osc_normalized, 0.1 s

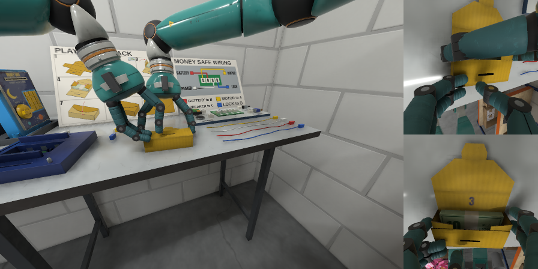R 543 -72 29, -27 4 -96, -3 -100 -3, 117, tips 0 -68 145, 12 67 147, -12 67 146. L 497 -29 51, -4 -39 -92, -7 -92 39, 12, tips 0 16 145, 12 -12 145, -12 -15 147. Base. Camera 185 -33 172, 85 -33 -41, -36 -93 0

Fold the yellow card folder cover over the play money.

[0.004, 0.001, 0.002, 0.000, 0.000, 0.000, -0.99, 0.000, -0.015, 0.000, 0.000, 0.016, 0.000, 0.000, 0.019, 0.003, 0.001, 0.002, -0.002, 0.000, 0.000, 0.000, 0.71, 0.000, 0.000, 0.000, 0.000, 0.000, 0.000, 0.000, 0.000, 0.000, 0.000, 0.000, 0.000]
